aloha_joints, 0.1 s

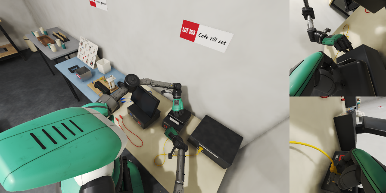R joints 63 11 -78 73 90 -39 -92, 501 172 48, 51 36 -78, -54 84 4, 2, tips 21 35 123, 16 58 124, 7 46 62, -10 43 56, -22 42 51. L joints 103 45 -119 58 -28 76 49, 571 265 149, 33 -19 -93, 51 86 0, 12, tips 14 -27 124, 15 -64 125, 6 -44 74, -10 -40 66, -21 -39 60. Torso joints 290. Base. Camera 164 -207 963, 19 65 -74, 96 -26 2
[1.801, 0.780, -2.071, 1.005, -0.496, 1.320, 0.853, 0.12, 0.014, -0.027, 0.124, 0.015, -0.064, 0.125, 0.006, -0.044, 0.074, -0.010, -0.040, 0.066, -0.021, -0.039, 0.060, 1.104, 0.190, -1.369, 1.270, 1.579, -0.685, -1.599, 0.02, 0.021, 0.035, 0.123, 0.016, 0.058, 0.124, 0.007, 0.046, 0.062, -0.010, 0.043, 0.056, -0.022, 0.042, 0.051, 0.290, 0.000, 0.000, 0.000]

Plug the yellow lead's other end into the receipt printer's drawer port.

[1.764, 0.758, -2.074, 0.971, -0.486, 1.328, 0.840, 0.14, 0.023, -0.030, 0.124, 0.015, -0.075, 0.127, 0.006, -0.044, 0.074, -0.010, -0.040, 0.066, -0.021, -0.039, 0.059, 1.105, 0.167, -1.359, 1.226, 1.594, -0.690, -1.629, 0.00, 0.017, 0.067, 0.107, 0.022, 0.028, 0.108, 0.007, 0.045, 0.062, -0.011, 0.044, 0.055, -0.021, 0.041, 0.051, 0.289, 0.000, 0.000, 0.000]
